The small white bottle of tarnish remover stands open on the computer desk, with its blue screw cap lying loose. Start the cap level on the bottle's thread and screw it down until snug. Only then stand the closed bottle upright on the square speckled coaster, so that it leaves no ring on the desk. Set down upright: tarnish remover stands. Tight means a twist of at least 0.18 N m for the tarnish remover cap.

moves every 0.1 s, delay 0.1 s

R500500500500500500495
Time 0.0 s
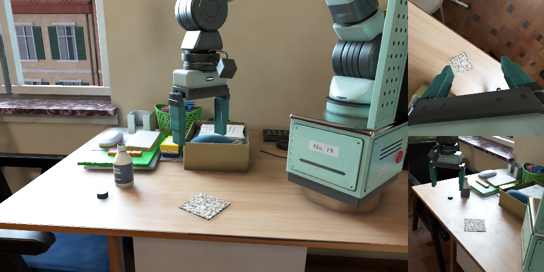C517 R497545395500600500423500436094e553435425

R494504504501501501500
R484509511502503502489
R473515518503504502500
R466519523504504502495
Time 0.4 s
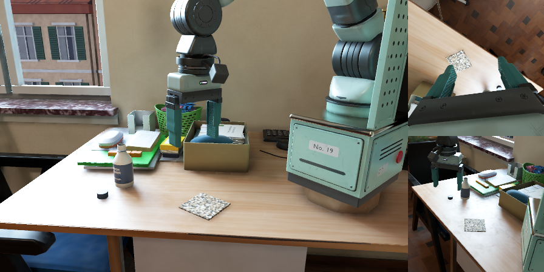C517 R493548398498600502421500438083e551436424

R462522527504504503500
R462522526504503503494
R460523527504503503500
R460523527504504503495
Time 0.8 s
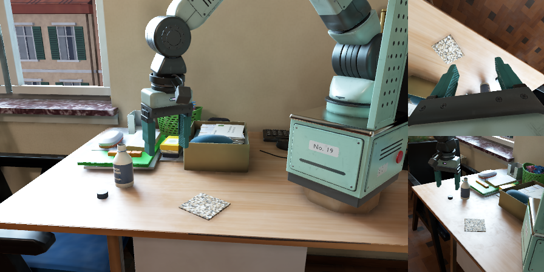C517 R477557409495600508418501443072e540445423

R460523528503504503500
R460523527503504503495
R460523527504504503500
R460523527504504503496
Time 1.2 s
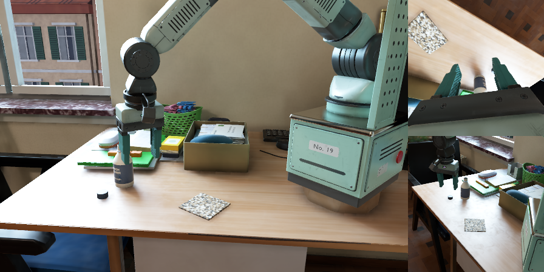C517 R459567421492599513415500448062e529457425

R461522526504503503500
R461523527504503503500
R463524526504504503500
R464527526504504502500
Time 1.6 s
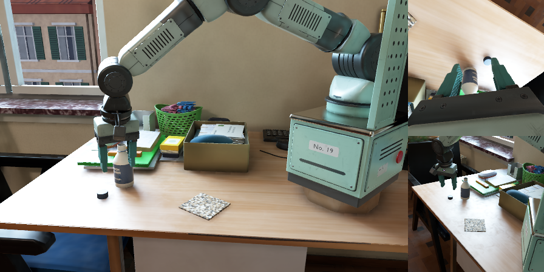C517 R443577433490597520412500452058e519474427

R469528522504504502500
R475528520504504503500
R483526514504503503500
R491522509504503502500
